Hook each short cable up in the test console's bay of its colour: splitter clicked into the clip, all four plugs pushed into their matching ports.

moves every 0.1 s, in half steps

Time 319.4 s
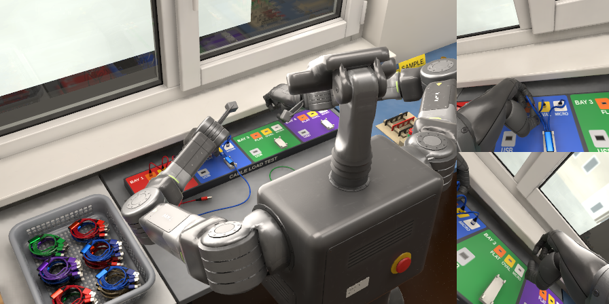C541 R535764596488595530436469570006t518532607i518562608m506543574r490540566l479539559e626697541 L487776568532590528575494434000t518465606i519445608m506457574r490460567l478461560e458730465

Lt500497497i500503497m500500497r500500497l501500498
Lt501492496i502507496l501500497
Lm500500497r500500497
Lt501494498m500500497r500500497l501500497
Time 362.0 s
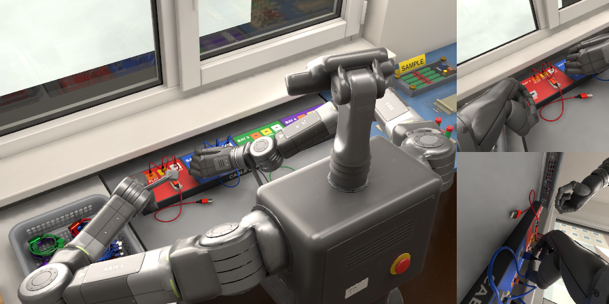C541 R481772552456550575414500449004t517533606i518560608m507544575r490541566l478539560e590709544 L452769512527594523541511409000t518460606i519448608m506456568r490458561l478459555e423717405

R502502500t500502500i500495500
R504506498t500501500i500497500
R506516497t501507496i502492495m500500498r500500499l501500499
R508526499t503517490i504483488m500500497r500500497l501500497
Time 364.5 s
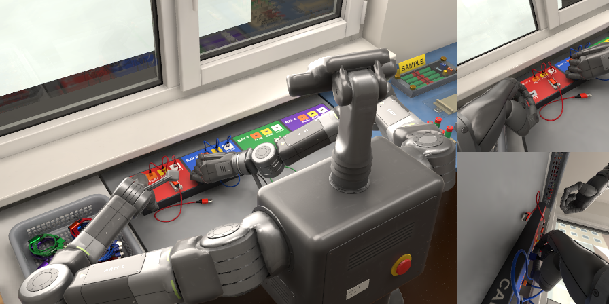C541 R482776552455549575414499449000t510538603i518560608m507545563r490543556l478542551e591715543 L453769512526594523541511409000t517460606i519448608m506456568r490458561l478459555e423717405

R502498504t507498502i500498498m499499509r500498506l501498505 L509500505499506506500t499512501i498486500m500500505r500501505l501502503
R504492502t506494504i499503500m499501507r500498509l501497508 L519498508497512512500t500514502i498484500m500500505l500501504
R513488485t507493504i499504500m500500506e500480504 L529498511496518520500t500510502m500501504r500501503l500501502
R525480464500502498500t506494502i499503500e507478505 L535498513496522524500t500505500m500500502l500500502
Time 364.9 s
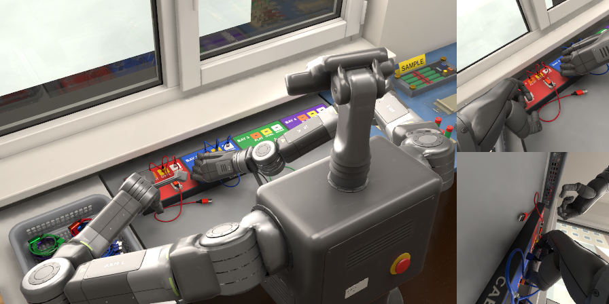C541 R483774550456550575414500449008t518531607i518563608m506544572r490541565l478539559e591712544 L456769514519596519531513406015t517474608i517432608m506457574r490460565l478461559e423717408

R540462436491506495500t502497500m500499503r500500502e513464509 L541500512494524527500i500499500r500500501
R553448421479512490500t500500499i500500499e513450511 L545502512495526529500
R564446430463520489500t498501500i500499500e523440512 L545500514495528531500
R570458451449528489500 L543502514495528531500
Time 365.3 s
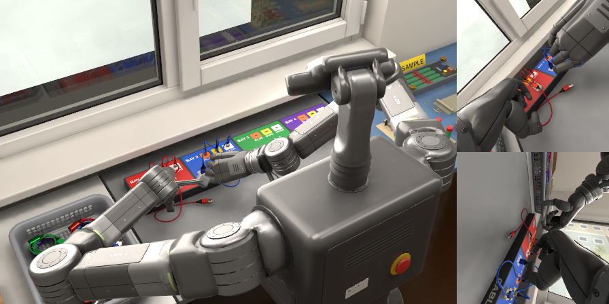C541 R494766536467566568409497459009t518530607i518564608m506543574r490540566l478539559e595703546 L464770516501599513510513401016t517475607i517431608m506457574r490460566l479461560e424718417

R570470475441530489500t499501500 L544502516495528531500
R565478490439530490500 L544502516495528529500
R566484498439530490500 L543504514495528529500
R564486500439530492500 L543504512495526531500
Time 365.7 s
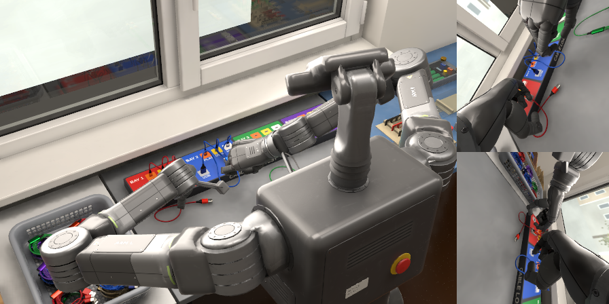C541 R509763533484591539402491482008t517531607i518564608m506543574r490540566l478539559e607694546 L472771520483598511487509401016t517475607i517431608m506457574r490460566l479461560e427719428

R564488500439530492500e561454490 L543504514495526531500e518494559
R564488502439530492500 L546508516495526529500e520492558
R564488502439530492500 L540516518496522522500
R562492500441530491500 L534524519498516516500
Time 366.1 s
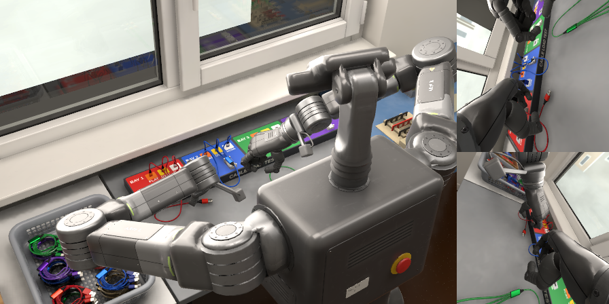C541 R522761532493600499401493507008t517531606i518564608m506543574r490540566l478539559e619685543 L480773523466593513470502405016t517475607i517431608m506457574r490460566l479461560e431718439

R552492499449524493500 L521524514497508510500
R542494500459520494500 L511520511
R524496498476512496500 L504510504
L502504500
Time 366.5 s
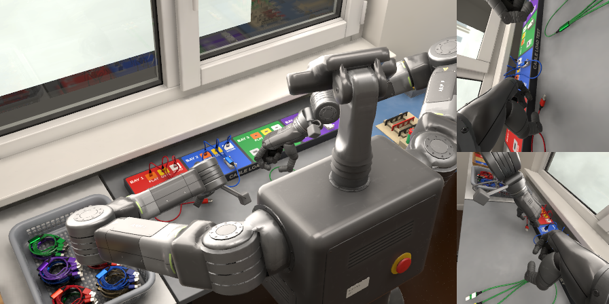C541 R530760531494597475402499520008t517531606i518564608m506543574r490540566l478539559e628683540 L482777525464592512468500405016t517475607i517431608m506457574r490460566l479461560e434720443

R500498496
hold
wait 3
R500500496 L498498496
hold
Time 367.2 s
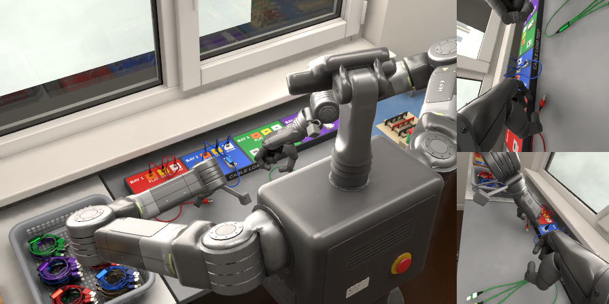C541 R530760531495597475402500520008t517531606i518564608m506543574r490540566l478539559e628683540 L482777525464592512468500405016t517475607i517431608m506457574r490460566l479461560e434720443

hold
hold
L501524510
L502546518502498500500
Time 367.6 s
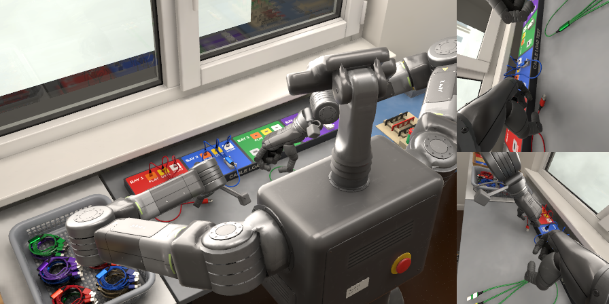C541 R530760531495597475402500520008t517531606i518564608m506543574r490540566l478539559e627683540 L482777526464592512468500405016t517475607i517431608m506457574r490460566l479461560e435721444

L503550514
L501536506500498500500
L500520500
hold
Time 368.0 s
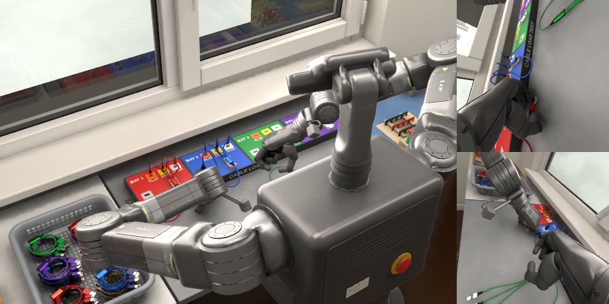C541 R530760531495597475402500520008t517531606i518564608m506543574r490540566l478539559e627683540 L483786529464592512469500405016t517475606i517432607m506457574r490460566l479461560e437726445

hold
hold
Lt501495500i501504501
hold
L500502496500500500500
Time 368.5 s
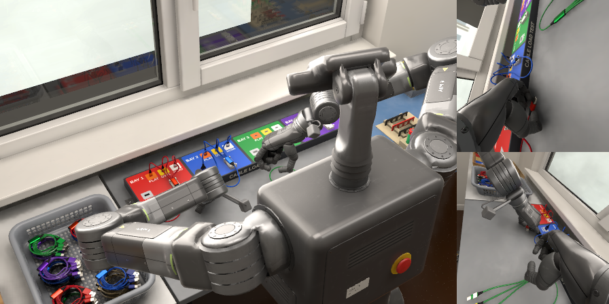C541 R530761531495597475402500520008t517531606i518564608m506543574r490540566l478539559e627683540 L483786529464592512469500405011t517472606i518434607m506457574r490460566l479461560e437726445

Li500504501
Lt500498500i500504501
Li500504501
Lt500497500i500505500
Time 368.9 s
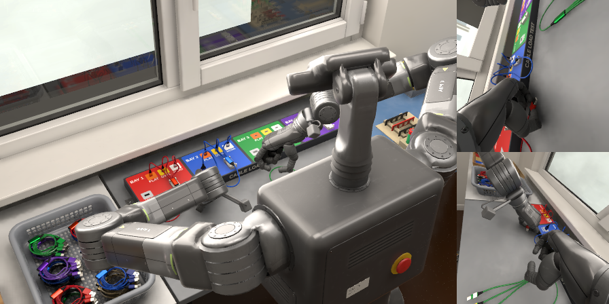C541 R530761531495597475402500520008t517531606i518564608m506543574r490540566l478539559e627683540 L483786529464592513469501405007t517469607i518438608m506457574r490460566l479461560e437726445

Lt500500499i500502499
Lt501496498i501504498m500500498r500500498l500500498
Lt501493496i501507496m500500497r500500497l501500497
L503492490t501492497m500500497
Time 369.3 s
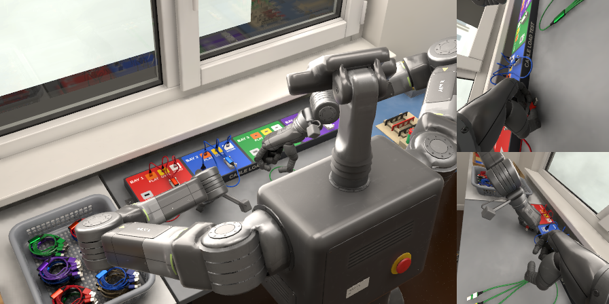C541 R530761531495597475402500520008t517531606i518564608m506543574r490540566l478539559e627683540 L483787529464592512469501405005t517468606i518440606m506457572r490460565l478461558e437726445

L512474479500502500500t501491497i501508498m500500497r500500497l501499497
L525464466500510500500t501493498i501506499m500500497r500500497e485482493
L540470452500522500500t501496499i501503500m500500497l501500498e483480488
L547484443500532500500t501497498m500500497r500500497l500500498
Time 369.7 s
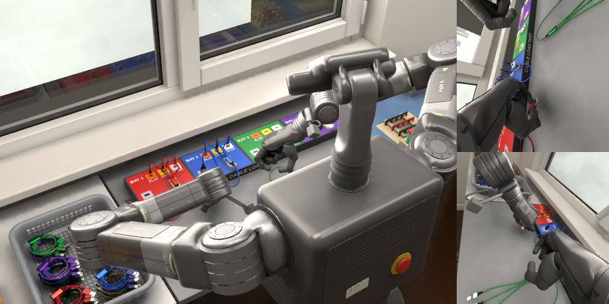C541 R530760531495597475402500520008t517531606i518564608m506543574r490540566l478539559e628683540 L488782522465592515462500408004t518468607i519441607m506456569r490460561l479460555e435723443

L549492441500538500500i500503499m500500497l500500498
L549496441500540500500t500496497m500500497r500499497l500500498
L551498441498542500500t500497498m500500497l500499498
L551500441498540500500m500499498r500499498
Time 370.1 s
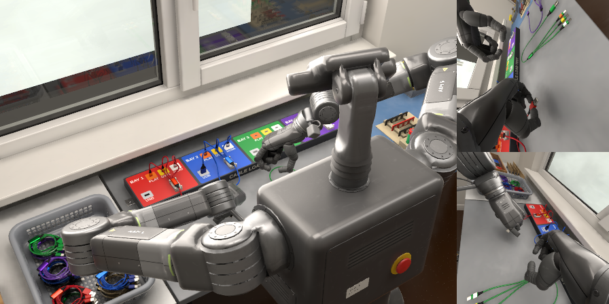C541 R530760531495597475402500520008t517531606i518564608m506543574r490540566l478539559e627683540 L498781511470592524437500422004t518467606i518440608m507456565r490459558l479460553e432722438

L549504443500532500500i501504498r500499499e493496491
L545510446500522500500r500499499l500499499
L538516452500512500500r500499499
L527516465
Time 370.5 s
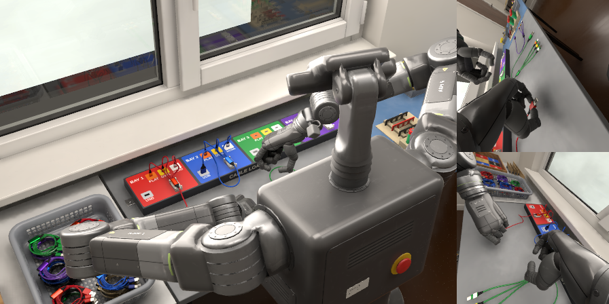C541 R530760531495597475402500520008t517531606i518564608m506543574r490540566l478539559e627683540 L508783500474592529425500434005t518467606i518440607m506456564r490458557l478459551e432723436

L512508483
hold
hold
L500504498
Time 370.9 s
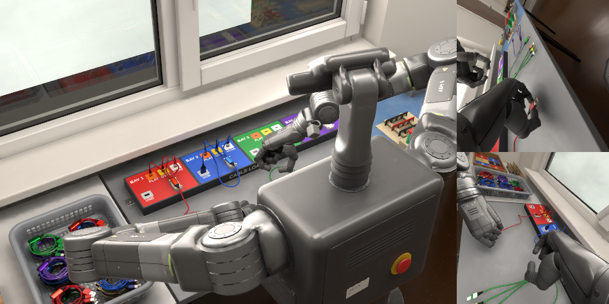C541 R530760531495597475402500520008t517531606i518564608m506543574r490540566l478539559e627683540 L509784498475592529424500435005t518467606i518440607m506456564r490458557l478459551e433725436

L500508498
L500512498
L500510498
L500506498
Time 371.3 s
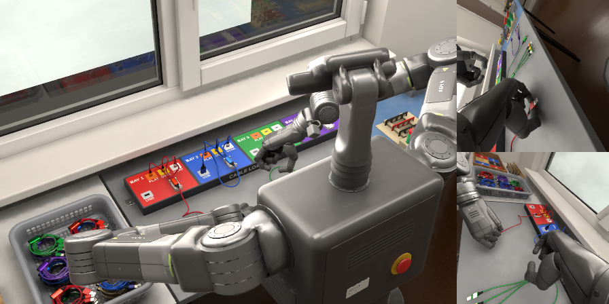C541 R530760531495597475402500520008t517531606i518564608m506543574r490540566l478539559e627683540 L509786498475592529424500435005t518467606i519440607m506456564r490458557l478459551e433727435

hold
Lt500496498
Lt501495497i501505498m500500499
Lt501494497i501506498r499499499
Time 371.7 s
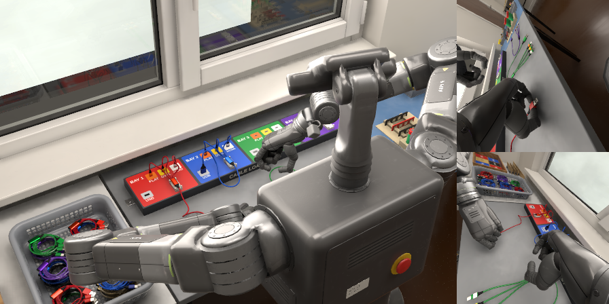C541 R530760531495597475402500520008t517531606i518564608m506543574r490540566l478539559e627683540 L509786498475592529424500435004t518467606i519440607m507455563r490458557l478459551e433727435

Lt500497499i500503499
Lt500501500i499500500m500500501r500501500
Li500499500m500500501r501501500
Lt500502500i500498500
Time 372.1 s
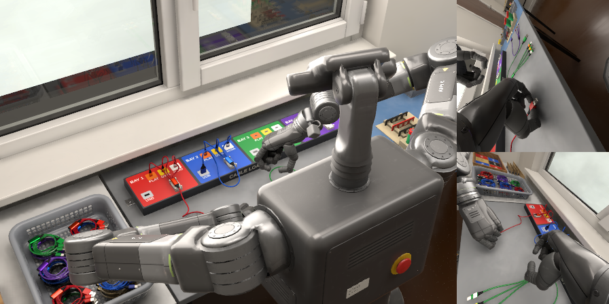C541 R530760531495597475402500520008t517531606i518564608m506543574r490540566l478539559e627683540 L509786498475592529424500435006t517468606i518439607m506456564r490458556l478458551e433727435

Lt500503500i500498500
Lt500504500i500497500
Lt500508502i499491501m500501504r500501502l500501503
Lt500508502i499490501m500500506r499501506
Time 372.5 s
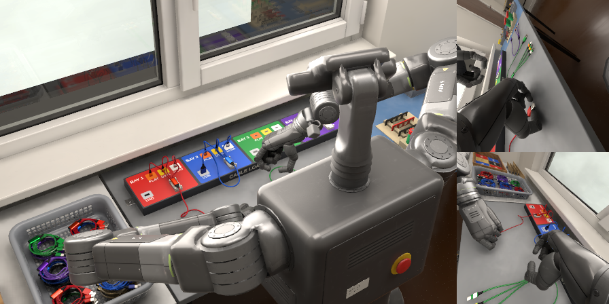C541 R530760531495597475402500520008t517531606i518564608m506543574r490540566l478539559e627683540 L509786498475592529424500435014t517474606i518434607m507456566r491459557l478459553e433727435

Lt499507500i498490501m500500506l501502506
Lt500505500m500500506
Li499496501r500500502l500500503
Lt500499500i500499501m500500503r500501504l500500503
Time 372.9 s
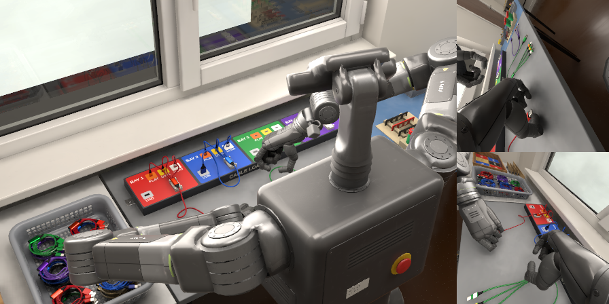C541 R530760531495597475402500520008t517531606i518564608m506543574r490540566l478539559e627683540 L509786498475592529424500435022t517479606i517428607m506456573r490459563l478460557e433727435

Lt500494499i500505499m499500500r500500502l500500501
Lt500491498i501508498m500500497r500499498l501500498
L498486498t501491497i502509497r500500497
L495460494t501493498i501507498m500500497r500500497
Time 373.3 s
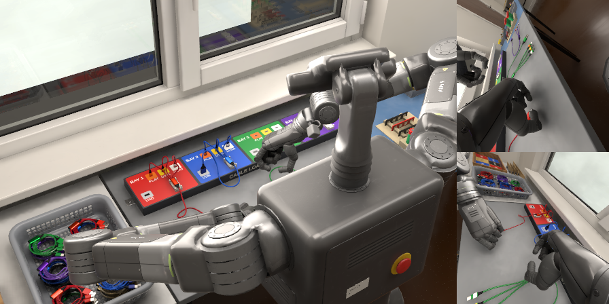C541 R530761531495597475402500520008t517531606i518564608m506543574r490540566l478539559e627683540 L509785498475592529424500434009t517470604i518436605m506456570r490459562l479460556e433726435

L487442487t500505502i499496503m500500504r500501503l500501503
L478442478m500500504r500500504l500501503
L478458478m500500502e478462480
L487480487i500498500m500500501l500500501
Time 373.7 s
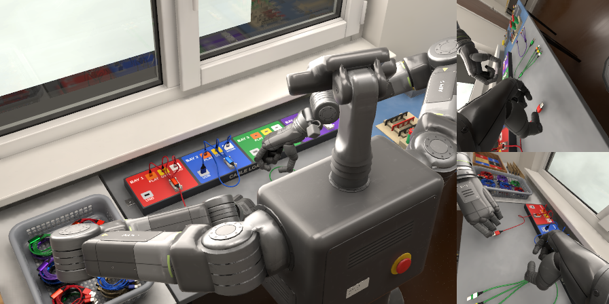C541 R530760531495597475402500520008t517531606i518564608m506543574r490540566l478539559e627683540 L505775494475592529424500434017t517476607i517431608m506456573r490460566l479461559e429719432

hold
hold
hold
R487504485496484498500t500498500i500502500 L504498500506502501500t500497500i500503500
R473508468491468495500 L510498501516506504500t500495500i500505500
